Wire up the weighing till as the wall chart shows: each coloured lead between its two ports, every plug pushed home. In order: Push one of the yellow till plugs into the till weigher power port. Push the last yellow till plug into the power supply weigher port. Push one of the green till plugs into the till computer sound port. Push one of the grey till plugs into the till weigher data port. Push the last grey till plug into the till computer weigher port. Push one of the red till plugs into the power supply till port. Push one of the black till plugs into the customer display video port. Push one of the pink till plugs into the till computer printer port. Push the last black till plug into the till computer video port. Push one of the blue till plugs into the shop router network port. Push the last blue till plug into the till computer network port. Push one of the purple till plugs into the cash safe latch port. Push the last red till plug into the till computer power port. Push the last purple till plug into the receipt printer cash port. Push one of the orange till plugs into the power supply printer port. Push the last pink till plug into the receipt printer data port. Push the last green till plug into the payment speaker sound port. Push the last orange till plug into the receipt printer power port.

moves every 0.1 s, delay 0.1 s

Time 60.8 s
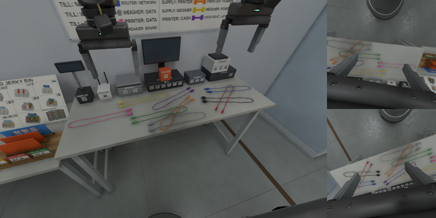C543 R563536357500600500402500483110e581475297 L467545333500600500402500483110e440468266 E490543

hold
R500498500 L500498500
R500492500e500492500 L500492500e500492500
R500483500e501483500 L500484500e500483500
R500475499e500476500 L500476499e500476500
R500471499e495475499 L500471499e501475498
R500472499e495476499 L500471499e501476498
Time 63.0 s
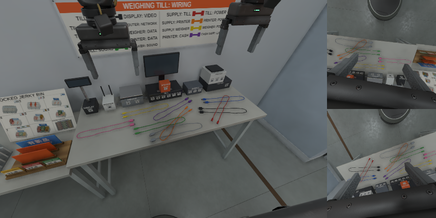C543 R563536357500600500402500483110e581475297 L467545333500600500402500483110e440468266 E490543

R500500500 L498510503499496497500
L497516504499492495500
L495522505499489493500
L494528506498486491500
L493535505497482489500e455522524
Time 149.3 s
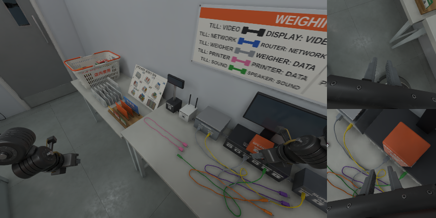C542 R609633317493591541599500517030e659552251 L398643314493591542599500517023e349563264 E500542

B500500476
R501500499 B500500470
L501500500 B500500464
B500500459
B500500453
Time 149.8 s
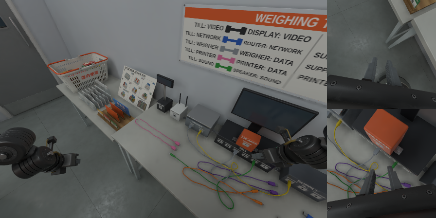C542 R609633316493591541599500517030e659552250 L399643314493591542599500517023e349563264 E500542

R501500500 B500500448
L501499501 B500500442
B500500438
B500500434
R500500499 L500500500 B500500429
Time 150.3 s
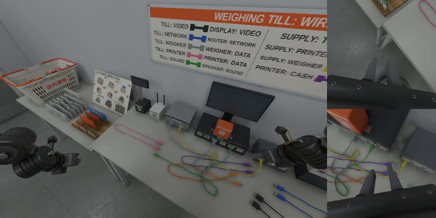C542 R609633316493591541599500517030e660552250 L399643315493591542599500517023e349563264 E500542

B500500425
B500500422
B500500419
B500500417
R501500500 B500500416
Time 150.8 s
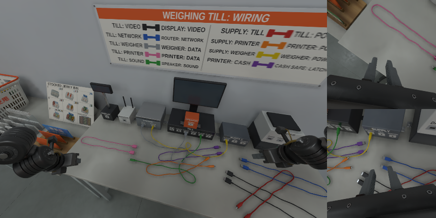C542 R609633316493591541599500517030e661552245 L399643315493591542599500517023e351563269 E500542

B500500414
B500500413
B500500412
R500500499 L501500500 B500500412
B500500412
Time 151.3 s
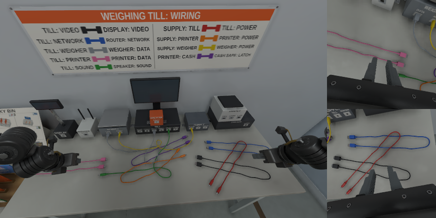C542 R609633316493591541599500517030e660552250 L399643315493591542599500517023e349563264 E500542

B500500413
B500500414
B500500416
B500500418
B500500421
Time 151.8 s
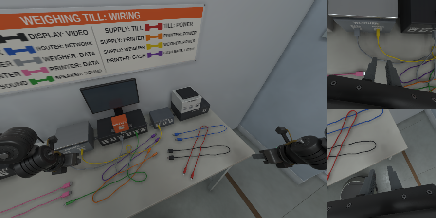C542 R609633316493591541599500517030e661552245 L399643315493591542599500517023e351563269 E500542

B500500424
B500500428
L499500499 B500500431
R499499500 B500500436
B500500442
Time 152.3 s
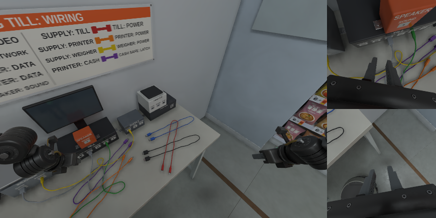C542 R609633316493591541599500517030e660552249 L399643315493591542599500517023e349563264 E500542

B500500446
B500500450
R500500501 B500500457
B500500463
L499500500 B500500468
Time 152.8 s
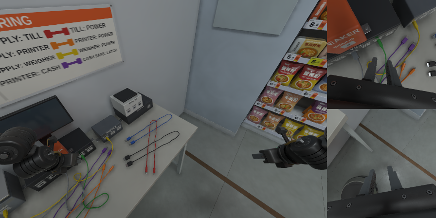C542 R609633316493591541599500517030e659552250 L399643315493591542599500517023e349563264 E500542

R499500500 B500500474
L499500499 B500500481
B500500487
R499500501 L499500499 B500500493
hold
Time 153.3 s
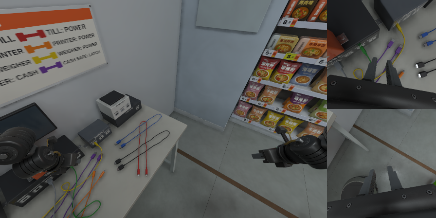C542 R609633316493591541599500517030e659552250 L399643315493591542599500517023e349563265 E500542

hold
hold
hold
L503500500500495500500
L507501500500489500500e512500529
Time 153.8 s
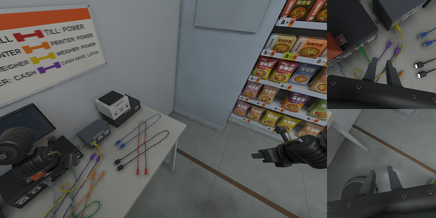C542 R609633317493591541599500517030e659552251 L398643314493591542599500517023e349563264 E500542

L512502502500484500500e522498547
L514502503500481500500e532490559
L517502503500479500500e544479570
Re500500500 L517501502501478501500e554471574
L517500502501478502500e563470571
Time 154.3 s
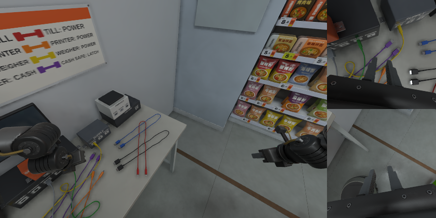C542 R609632317493591541599500517030e660552250 L404643315483591539591499542023e360558286 E500542

L518501502500478502500e566474561
Re500500500 L518502502500479501500e565477549
L518502501500479501500e564477540
L518502500500478501500e561478532
L519500501500478501500e557477525
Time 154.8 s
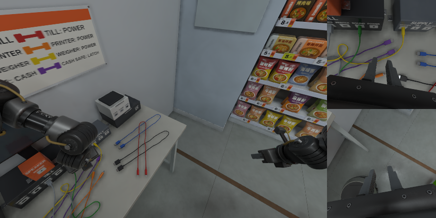C542 R609633317493591541599500517030e659552251 L413645316469590531570500571023e390547313 E500542

L520501501500479500500e548486517
L520502501500479500500e538493512
L519502501500479500500
L519502501500479501500
R500500499 L519502500500479501500
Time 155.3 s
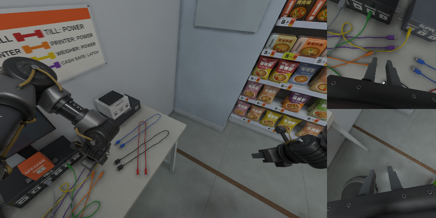C542 R609633317493591541599500517030e659552251 L422645316459589518540500592023e413541321 E500542

L520502500500479500500e525496505
R500500500 L520502500500479500500e525492504
R500500500 L521502501500479500500e524496503
L520502500499479501500
L520502500500479500500
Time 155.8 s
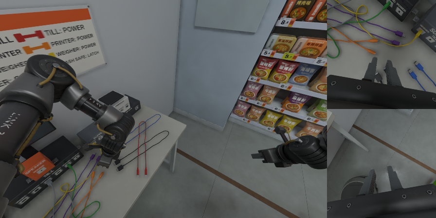C542 R609634317493591541599500517030e659552251 L431647316454589504509500600023e425540324 E500542

L519502500500479500500
L520502500500479500500
L521502500499479501500
L521502500500479501500
L521503500500479500500
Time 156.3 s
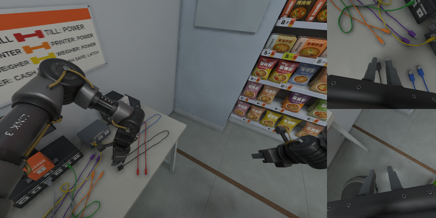C542 R609633317493591541599500517030e659552251 L441648317455589487473500596023e431543325 E500542

L521503501500479500500
L521502501500479500500e511503500
L522502500500479500500e514497500
L522502500499479500500e511500500
L522502501499479500500e506506500
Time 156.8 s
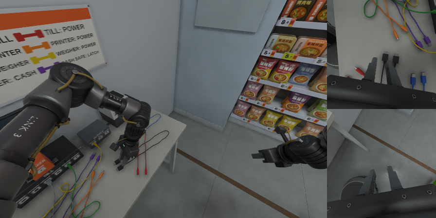C542 R609633316493591541599500517030e660552250 L453649317463588470437500578023e436546325 E500542

L522503501499479500500
L522503501500479500500
L522503501500479500500
L522503501500479500500
L523504501499479500500
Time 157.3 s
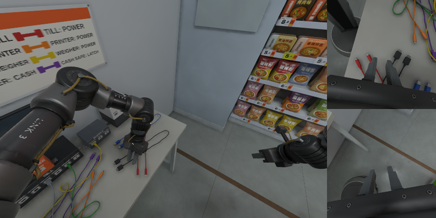C542 R609633316493591541599500517030e659552250 L464650317475588458414500551023e438549325 E500542

L522505502499479500500
L522506502499479500500
L521507502500479500500
L517509501500479500500
L512511501500480500500
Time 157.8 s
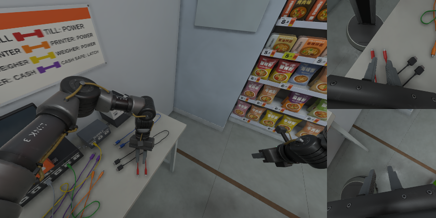C542 R609633316493591541599500517030e659552250 L474652318490587451402500521023e437557325 E500542

L506510501499482500500
L503508500500486500500
L500505500500491500500
hold
R500500500
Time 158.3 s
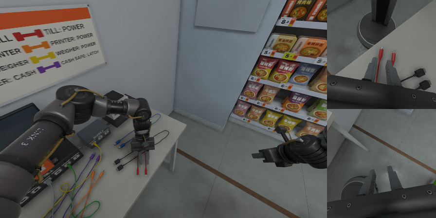C542 R609633316493591541599500517030e659552250 L478656318504587450400499490023e431563324 E500542

hold
hold
L501504494
L502509487
L503515484
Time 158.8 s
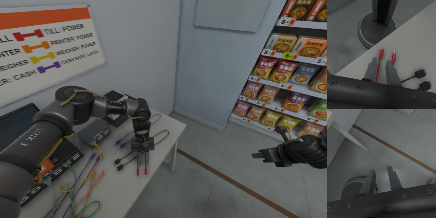C542 R609633317493591541599500517030e659552250 L478657318505587450401500489023e430564324 E500542

L503518487
L502517492
L500513497
hold
L500503500
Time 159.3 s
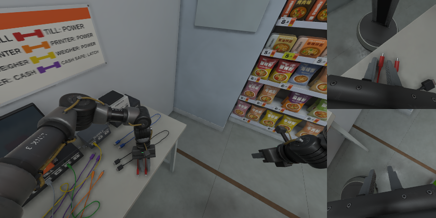C542 R609633317493591541599500517030e659552250 L479664312505586450401500490023e430570323 E500542

L500500500
hold
hold
L500501500
hold
L500502500
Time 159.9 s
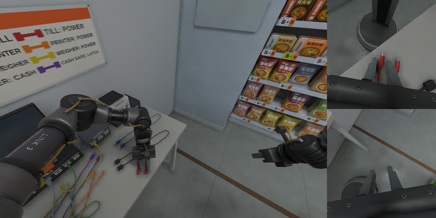C542 R609633317493591541599500517030e659552251 L479665312505587450401500490023e430571323 E500542

L500502500
L500503500
L500503500
L499503500
L500500500
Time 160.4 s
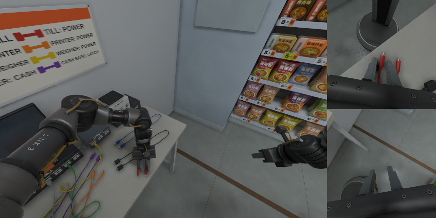C542 R609633317493591541599500517030e659552251 L479666313505586450401500490023e430571323 E500542

hold
hold
hold
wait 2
L499500499500499499492
L499499499500499499477
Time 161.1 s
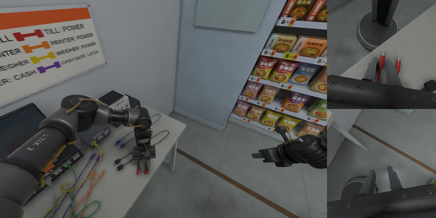C542 R609633317493591541599500517030e659552251 L479666313505587450401500490023e430571323 E500542

hold
hold
hold
hold
hold
hold
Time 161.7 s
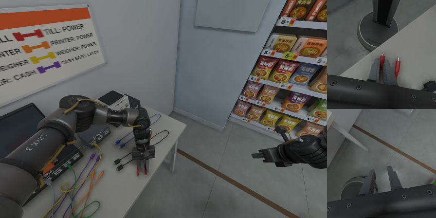C542 R609633317493591541599500517030e659552251 L479666312506586450401500489011e429571323 E500542

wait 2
L500497500
L500493500500501500500
L499488500500505500500
L498484500500510500500
L494480501500515500500
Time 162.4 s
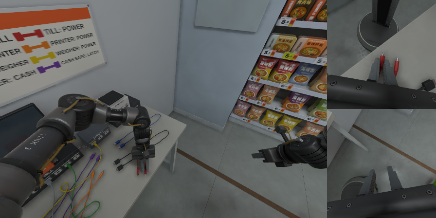C542 R609633317493591541599500517030e659552250 L479663312505586450400501491011e429570323 E500542

L490479503500518501500
L485482507500520501500
L481487509500521500500
L478491511500521500500
L477494512500520500500
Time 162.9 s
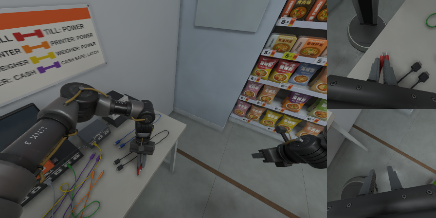C542 R609633317493591541599500517030e659552251 L473655315490587451402500521011e435560325 E500542

L476496513500520501500e512485501
L476497513500520500500e510486502
L477497513500521500500
L476497513501521500500
L476500513501521500500
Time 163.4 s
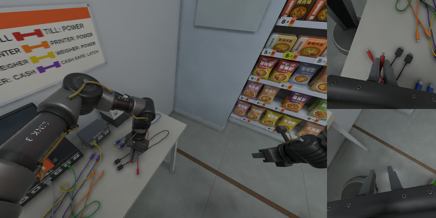C542 R609632317493591541599500517030e659551250 L463652320476587456413501550011e439553325 E500542

L476500513501520500500
L476500514500520501500
L477499514500520501500
L478499514500520500500
L477500513500520500500e498490500
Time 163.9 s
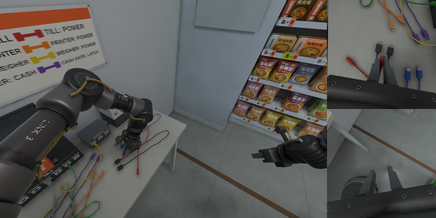C542 R609633317493591541599500517030e659552251 L451652328461587469439500579011e441550325 E500542

L477500514501521500500e497489500
L477500514501521500500e498491499
L478501514500520500500e493492500
L477501514500520500500e487497500
L478500515500520500500e483499500
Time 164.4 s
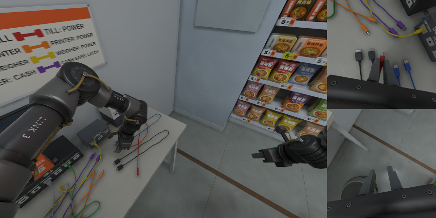C542 R609633317493591541599500517030e659552251 L440652334453587485469500595011e439545325 E500542

L478502514501520500500e482500500
Re499500500 L478502514501521500500e481501499
L479502514500521500500e479501499
Re500504499 L479504514500520500500e474506498
L480503515501520500500e472506497
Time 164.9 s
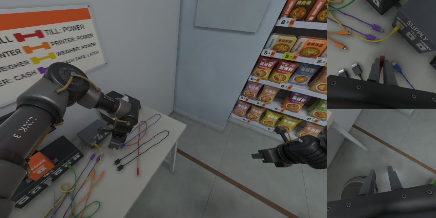C542 R609633317493591541599500517030e659552251 L430654341451587500501500600011e430546325 E500542

L480507514501520500500e470511496
L482508514500521500500e470510495
L485510511500520500500e471512494
L489509509501520500500e473511495
L493507507501517500500e475512493
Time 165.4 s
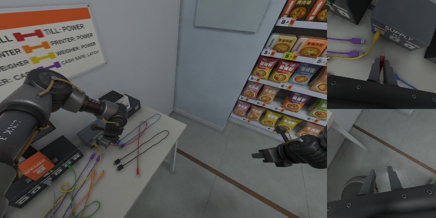C542 R609633317493591541599500517030e659552250 L420657349454587518538500593011e416550323 E500542

L496505505500514500500e478512493
L498502503500508500500
hold
hold
hold
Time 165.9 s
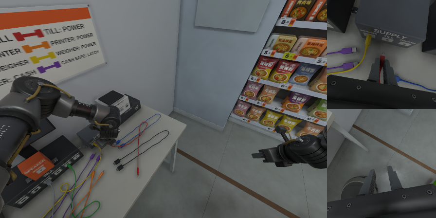C542 R609633317493591541599500517030e660552250 L418659351459587528555500583011e407554320 E500542

L497500503
L493500507e492504497
L488500510e484509494
L486500510e484507494
L487500508e490502496
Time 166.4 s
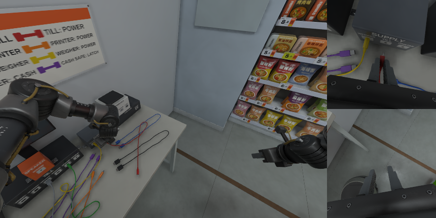C542 R609633317493591541599500517030e659552250 L415659353459587527555500584011e404556319 E500542

L491499506
L494499504
L495500503
L495500503
L495500503
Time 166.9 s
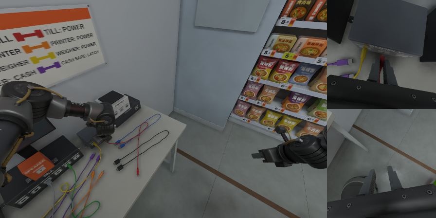C542 R609633317493591541599500517030e659552251 L411659356459587528555500583011e401556318 E500542

L494500503
L494500503e493505497
L494500503e495503498
Le498502499
hold
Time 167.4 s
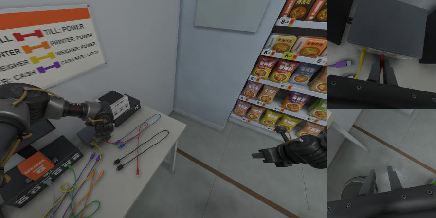C542 R609633317493591541599500517030e659552251 L410659357459587527555500583011e399557317 E500542

hold
L493500504
L490500505
L488500507
L487500507
hold
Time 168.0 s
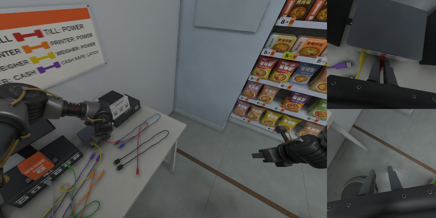C542 R609633317493591541599500517030e659552251 L408659358460588527555500583011e398557317 E500542

L491500505
L494500503
L497500501
L499500500
L501500499
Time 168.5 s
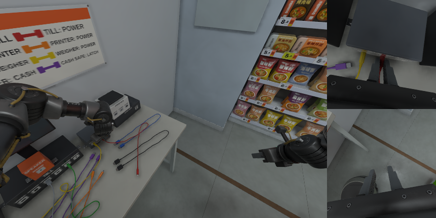C542 R609633317493591541599500517030e659552251 L409659358460587527555500583011e398557317 E500542

L501500498
hold
hold
L501500498500500500511
hold
hold
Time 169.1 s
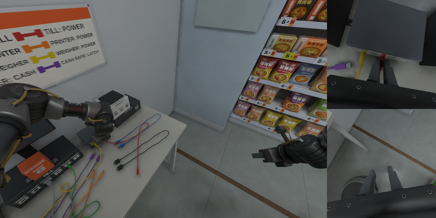C542 R609633317493591541599500517030e659552250 L409659357458587528555499583011e399557317 E500542

hold
L501499500
L502497499
L503495498500499500500
L506491495500495500500
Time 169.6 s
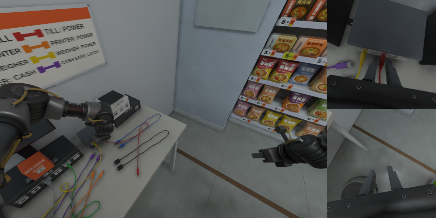C542 R609633317493591541599500517030e659552250 L410658357459587528555500583022e399557317 E500542

L509487492500490500509
L512483490500485500500
L514483487499482500500e522487509
L518484485499481500500e529485511
L519487484500480500500e530484509
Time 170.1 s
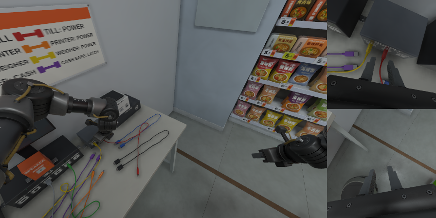C542 R609633317493591541599500517030e659552250 L414652353455587520539499592031e405553319 E500542

L521491483500480500500e530489508
Re500499500 L521494483500480500500e530491507
L522498482499480500500e529495506
L522499482499480500500e528495505
L522502481499480500500e528497504
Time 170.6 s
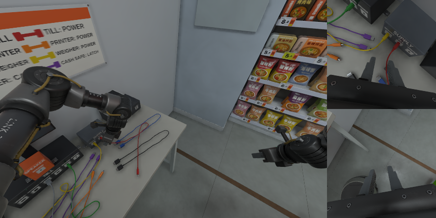C542 R609632317493591542599500517030e659552250 L425648345451587504506499600031e419548323 E500542

L523501482500480500500e527497503
L523503482500480500500e526499502
L523505482499481500500e522500502
L523506482499481500500e519501502
L522507483500481499500e514505500
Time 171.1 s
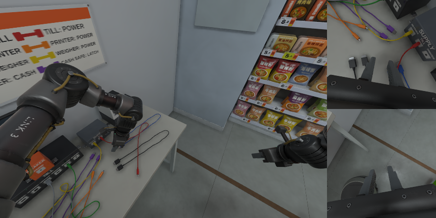C542 R609633317493591541599500517030e659552251 L436649336452587487473500596031e431546325 E500542

Re500498501 L518511485500480500500
L512514489500480500500
L507513495499483499500
L502512497500487499500
L500506500500493500500
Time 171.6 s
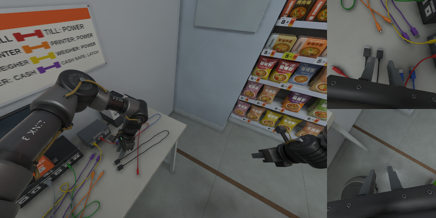C542 R609633317493591541599500517030e659551251 L444655329459587472444500583031e435552325 E500542

L500502499500497500500
hold
hold
hold
L496503498
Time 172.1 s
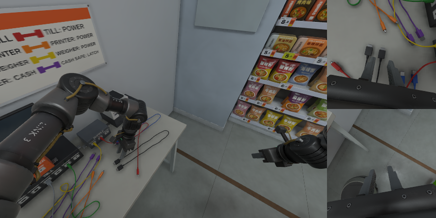C542 R609633317493591541599500517030e659551251 L444656329461587469438500579031e435554325 E500542

L493507495500499500500
L489512491
L489514491500498500500
L491516493
L495516497
